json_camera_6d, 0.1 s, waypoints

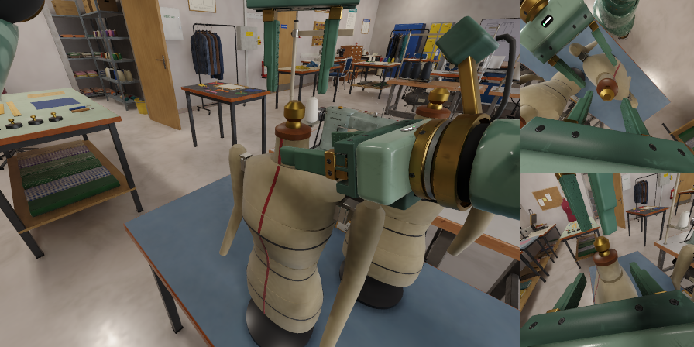R 71 -33 287, -54 -17 82, 83 -28 48, 78. L 45 -113 283, 1 86 50, -97 -12 21, 50. Base. Head 29 30. Camera 576, 0 -87 -50
{"right": {"position": [0.071, -0.033, 0.287], "rotation": [-0.151, -0.943, -0.297, 0.828, -0.284, 0.483], "gripper": 0.078}, "left": {"position": [0.045, -0.113, 0.283], "rotation": [-0.244, 0.488, -0.838, -0.970, -0.118, 0.214], "gripper": 0.050}, "base": [0.000, 0.000, 0.000], "head": [0.503, 0.525]}

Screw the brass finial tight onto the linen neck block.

{"right": {"position": [0.109, -0.024, 0.227], "rotation": [-0.146, -0.944, -0.296, 0.821, -0.283, 0.496], "gripper": 0.078}, "left": {"position": [0.029, -0.112, 0.252], "rotation": [-0.106, 0.500, -0.860, -0.994, -0.049, 0.095], "gripper": 0.050}, "base": [0.000, 0.000, 0.001], "head": [0.491, 0.530]}
